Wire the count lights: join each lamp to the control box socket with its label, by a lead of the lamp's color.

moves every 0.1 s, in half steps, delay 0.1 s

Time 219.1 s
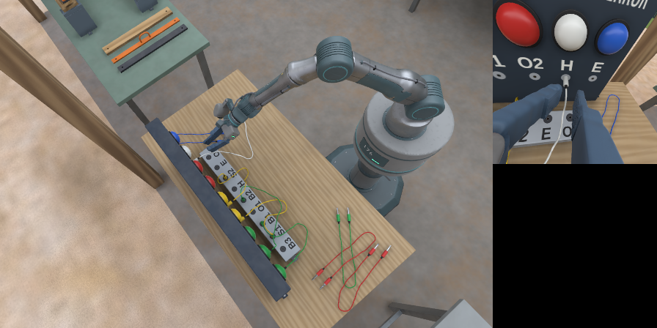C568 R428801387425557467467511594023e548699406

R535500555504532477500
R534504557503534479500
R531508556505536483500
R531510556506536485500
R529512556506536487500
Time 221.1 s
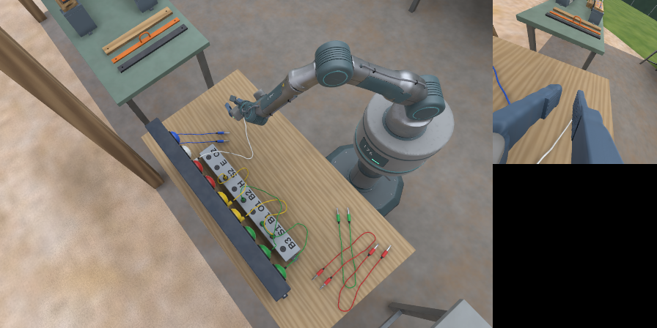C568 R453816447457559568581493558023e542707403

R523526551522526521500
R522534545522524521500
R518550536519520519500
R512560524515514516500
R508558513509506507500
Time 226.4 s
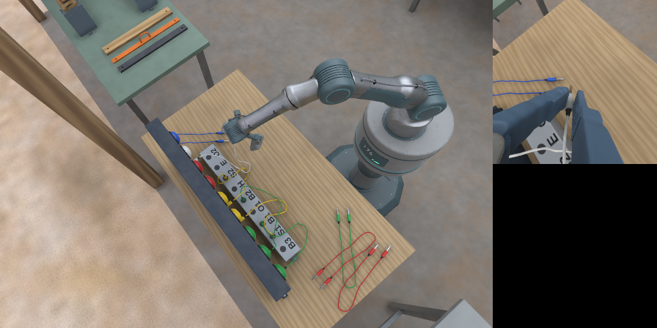C568 R457814400490592538592523467012e545705389

R501484421467520507500
R501486421467520507500
R499486421467520507500
R499486421467520507500
R499486421467520507500
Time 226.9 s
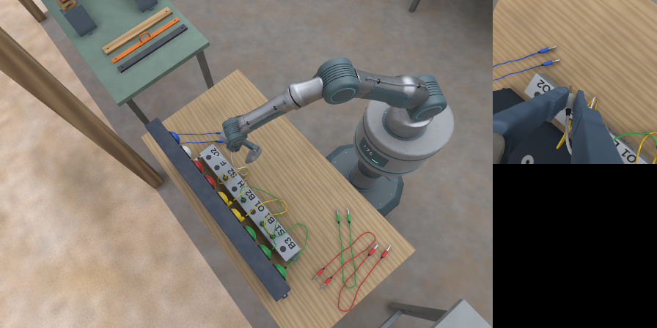C568 R456811382489598515583517447012e546703387

R501488421467520507500
R501490419467520507500
R499490419467522509500
R499496417469522509500
R499506417469520507500
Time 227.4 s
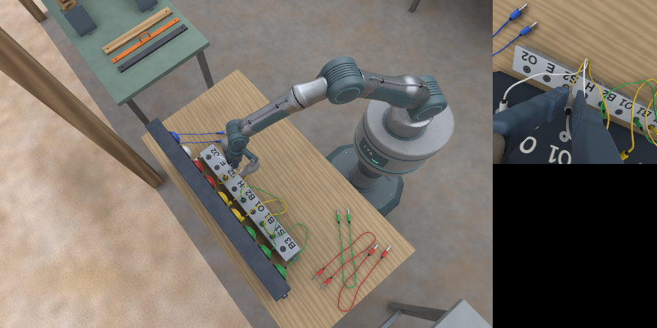C568 R455808361483598489571505430012e549700385

R501530431475514506500
R500550453481510505500
R502556477
R503546491
R504530499
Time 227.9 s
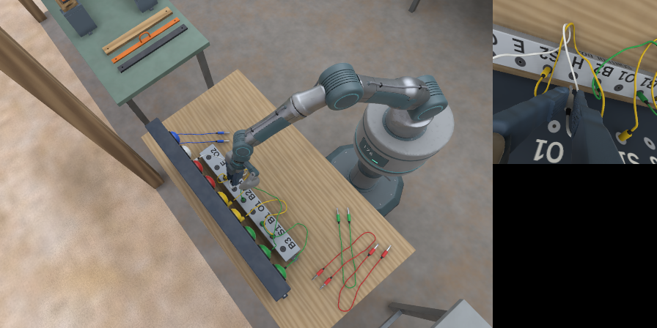C568 R455818346476593473562493422012e546705382

R504518499
R502508502
hold
R502498500
R504498499
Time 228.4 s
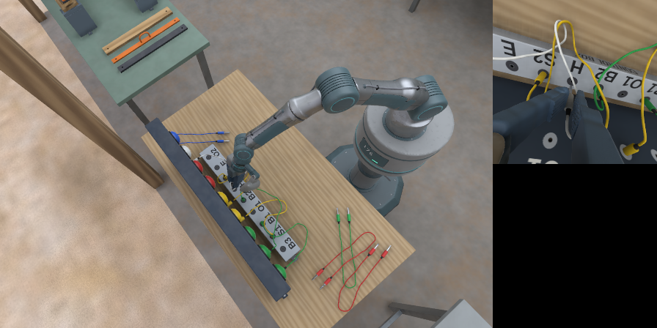C568 R455823346476593473562493422012e545706382

hold
hold
hold
R504504499498500500500
R504512497496502501500
R504516499
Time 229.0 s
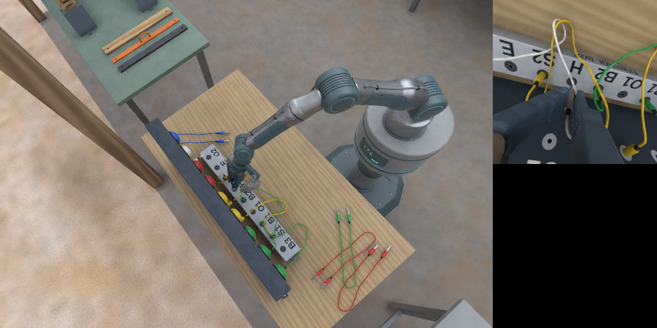C568 R455824345476593472562493422012e545707382

R502512500
R502510500
R502510500
R504510499
R504508499
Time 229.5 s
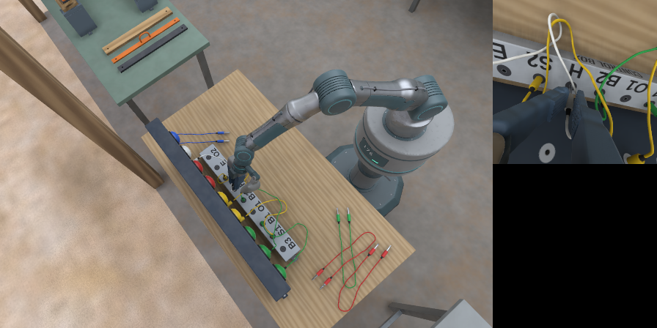C568 R455828345476593472561492421012e544709382

R504504499
hold
hold
R504504499
R504512499
R504518499500498498500
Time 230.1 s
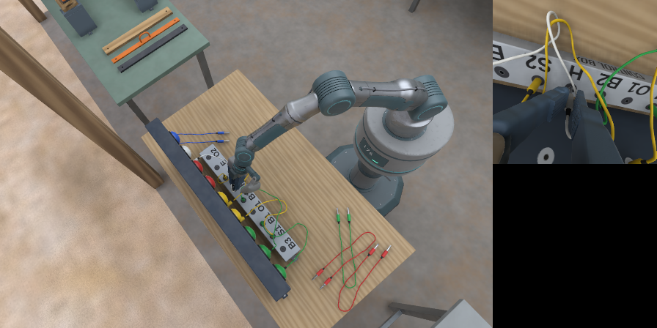C568 R455830345476593472561492421012e543710381

R504520499
R504522499
R504520499
R504524499
R504520499
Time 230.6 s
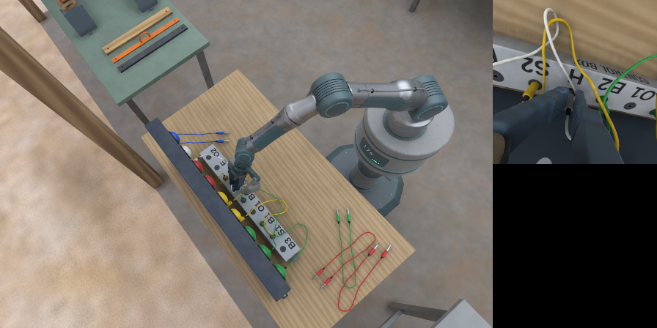C568 R455833345476593472562492422011e542713381

R506516501
R506516501
R506518501501500496500
R506522501
hold
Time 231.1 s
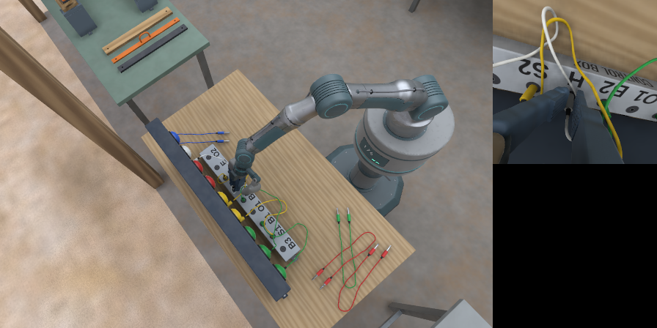C568 R455834345476593472562493422011e541714381

hold
R506512499500500498500
R506504499
R506498499500500498500
R506494499
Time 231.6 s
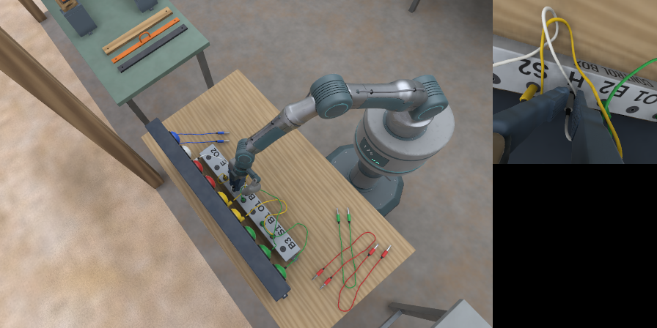C568 R455834345476593472562493422011e542713381

hold
hold
R504492499498500500500
hold
hold
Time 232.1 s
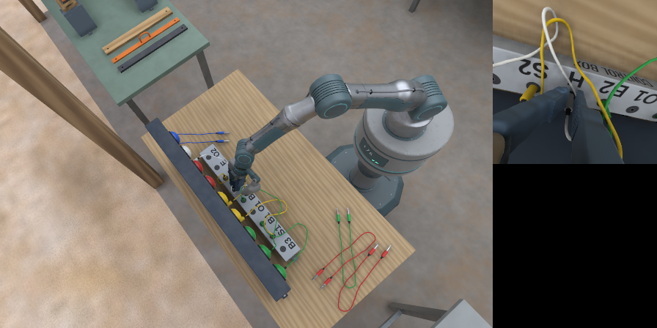C568 R455834346476593472562493422012e542713381

R504492499500500500512
hold
hold
R504496501
R502496502
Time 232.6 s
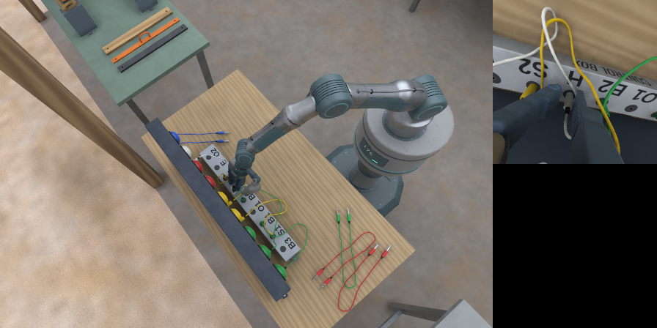C568 R455834345476593472562493422024e542713381

R506488501
R511472504
R518450511498502502500
R525432516498504502500
R542420511500504500500
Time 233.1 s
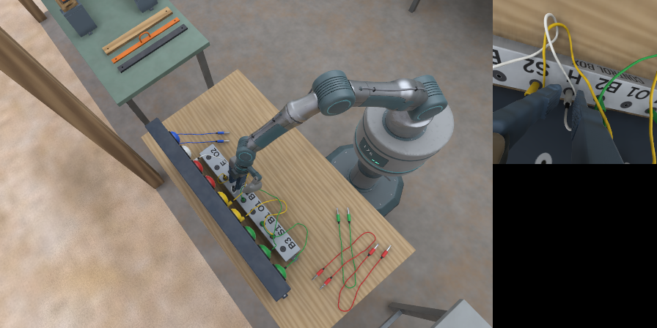C568 R457827347475593472561493421024e546704383

R562420498499504496500
R586438478499504492500
R599462461500504490500
R605482448500502488500
R606490444500502486500
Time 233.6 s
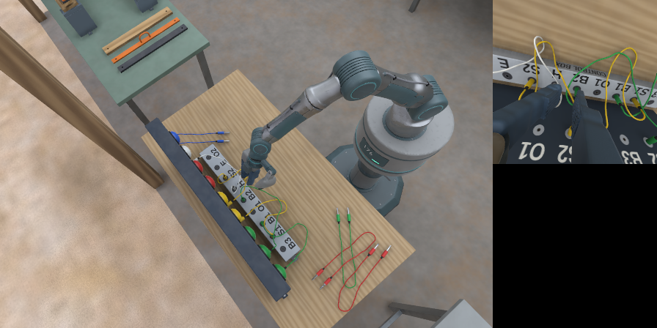C568 R476812343478594472557489419024e560688381

R606496442500500486500
R604500442502500488500
R604502440502498488500
R604502440502498488500
R604504440502498488500
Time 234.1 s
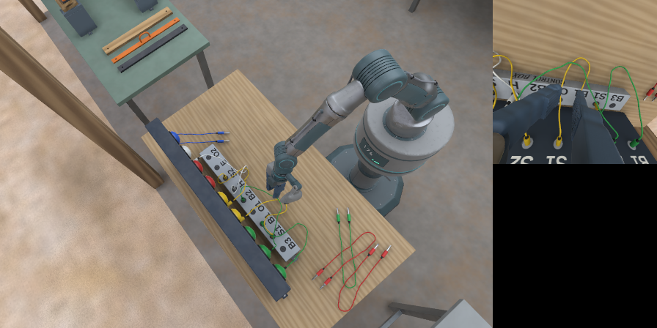C568 R502812328488596473556484418024e571681373

R602504441502496489500
R602506441502494489500
R600506441502494489500
R600508441503494491500
R600508441503494491500
